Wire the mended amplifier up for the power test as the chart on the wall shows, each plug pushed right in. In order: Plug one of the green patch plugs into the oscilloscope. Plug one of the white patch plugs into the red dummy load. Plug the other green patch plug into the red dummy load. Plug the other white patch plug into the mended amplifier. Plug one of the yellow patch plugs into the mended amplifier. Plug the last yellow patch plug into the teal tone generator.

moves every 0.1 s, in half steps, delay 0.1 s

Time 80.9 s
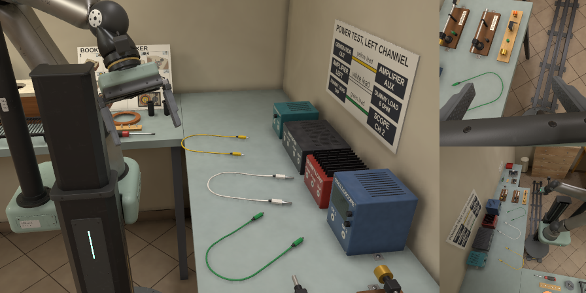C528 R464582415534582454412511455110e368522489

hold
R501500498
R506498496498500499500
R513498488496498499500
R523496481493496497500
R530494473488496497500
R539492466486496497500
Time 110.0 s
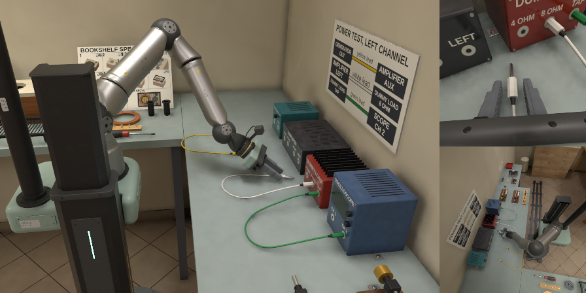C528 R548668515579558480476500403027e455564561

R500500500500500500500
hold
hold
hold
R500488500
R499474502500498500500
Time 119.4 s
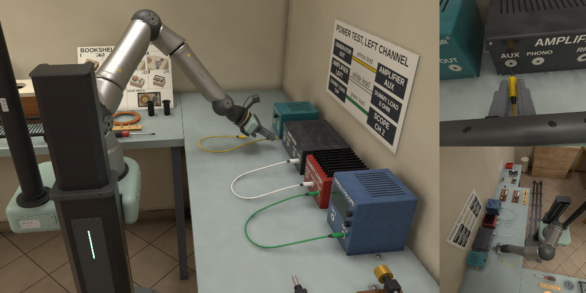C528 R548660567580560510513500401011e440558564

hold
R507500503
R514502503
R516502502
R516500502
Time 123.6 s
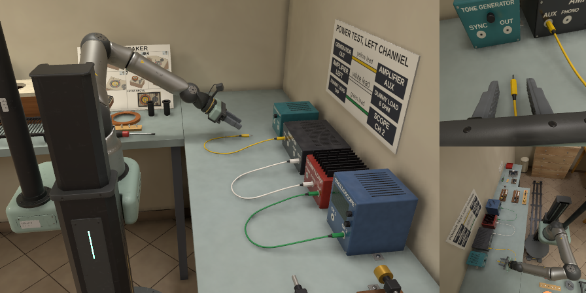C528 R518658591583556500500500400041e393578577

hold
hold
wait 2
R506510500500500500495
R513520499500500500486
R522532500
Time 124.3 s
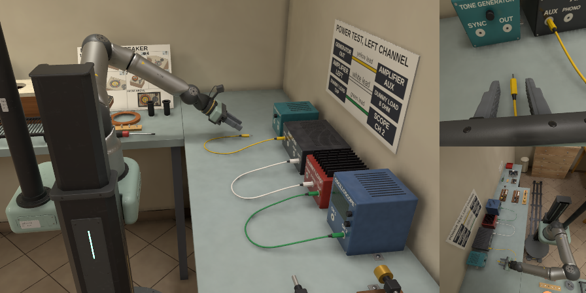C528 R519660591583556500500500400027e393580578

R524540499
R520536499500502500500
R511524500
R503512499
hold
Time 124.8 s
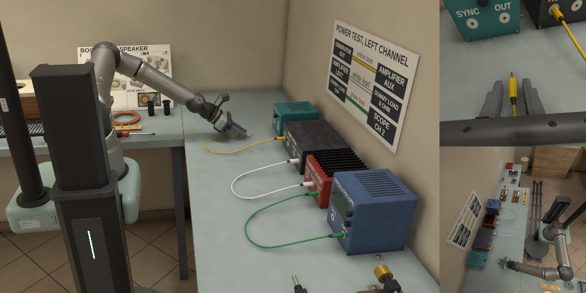C528 R524668591583556499499500400027e399587580

R500500500
R500500500500500500473
R500500500
hold
hold
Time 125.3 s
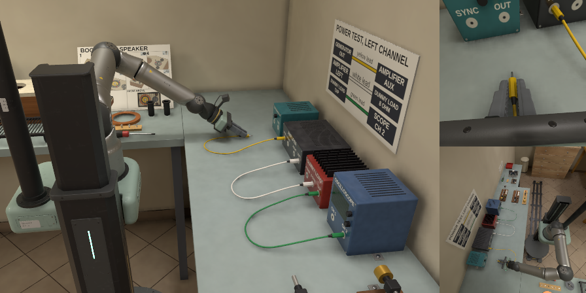C528 R524668591583556499499500400011e399587580

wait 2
R500486500
R506472500500498500500
R530464499500492500500
R559466498500488500500
R579476497500486500500
R581488498500484500500e611450475
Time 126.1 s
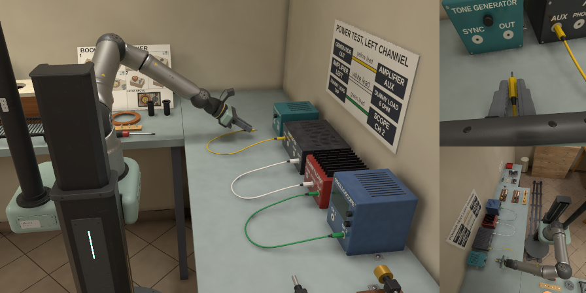C528 R530661591583556503504500400011e407578579

R563496499500488500500
R539498500
R516500502500498500500
hold
hold
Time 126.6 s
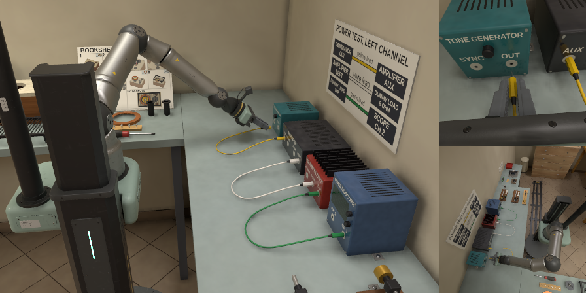C528 R545660591582556510512500401011e426571575

hold
R508500501
R516500502
R518500503
R516500502
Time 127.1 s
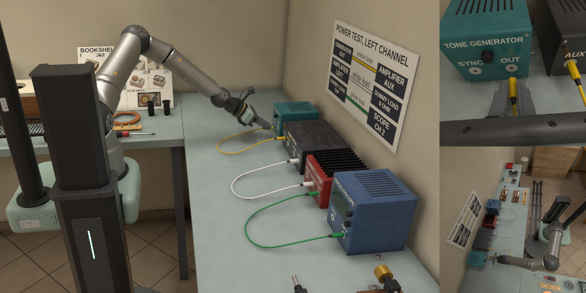C528 R547660591582556510513499401011e427572575

R516498502
R516500502
R517498500
R521498502
R519498501
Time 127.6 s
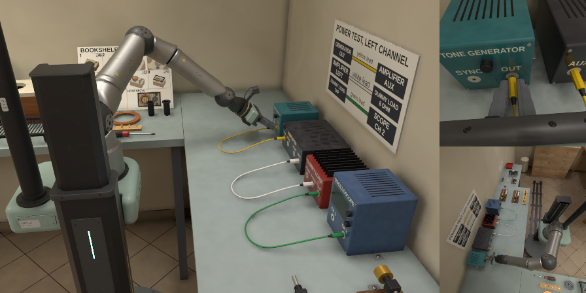C528 R551660592582557510513499401011e431573574

R521498502
R517498500
R513498501
R511498500501502496500
R506498500
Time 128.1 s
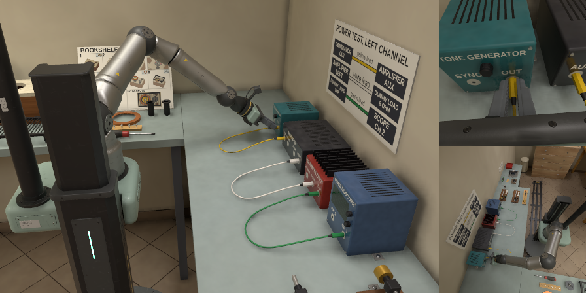C528 R552660592581558510512499401011e433572574

R503500499
R498500499501500498500
hold
hold
R498500499500500500514
hold
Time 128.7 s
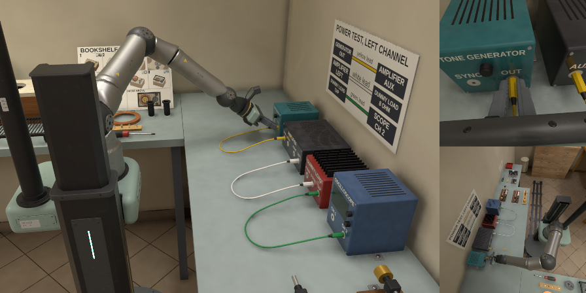C528 R552660592582557510512500401011e432573574

hold
hold
hold
hold
R490494498
R480484496500500500508
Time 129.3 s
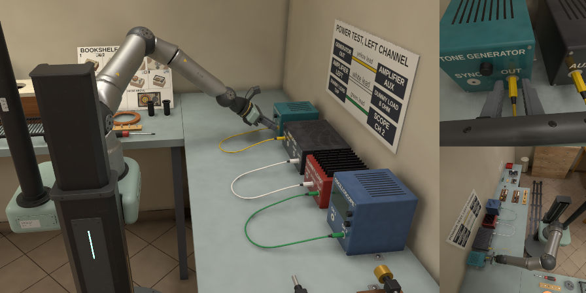C528 R552660592582557510512500401025e432573574

R463468496
R450456495500500500520
R442442494
R442432494500502500515
R447432494
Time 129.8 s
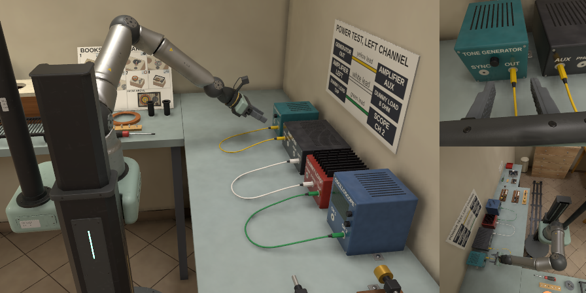C528 R539648590582557510512500401063e420564572

R455438495500500500505
R469454496
R479472498
R491488501
hold
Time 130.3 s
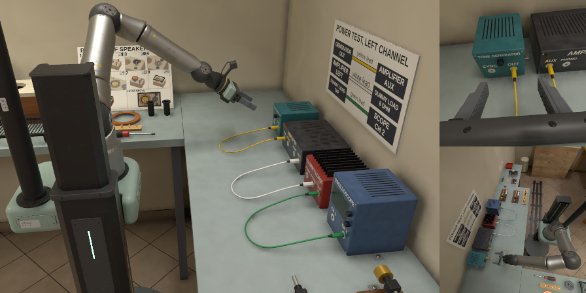C528 R529635589582557510512500401070e407554567

hold
hold
hold
hold
hold
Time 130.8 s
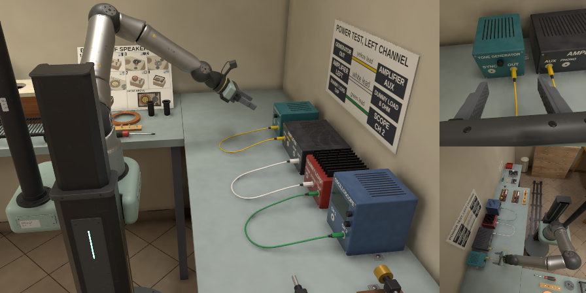C528 R529635589582557510512500401070e407554567

hold
hold
hold
hold
hold
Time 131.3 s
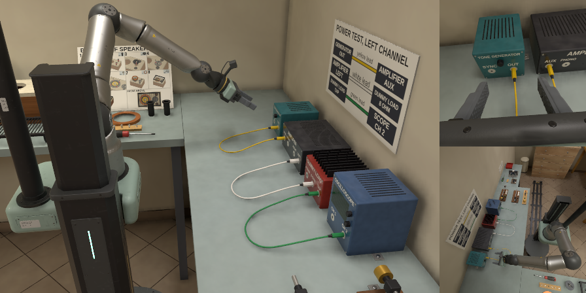C528 R529635589582557510512500401070e407554567

done
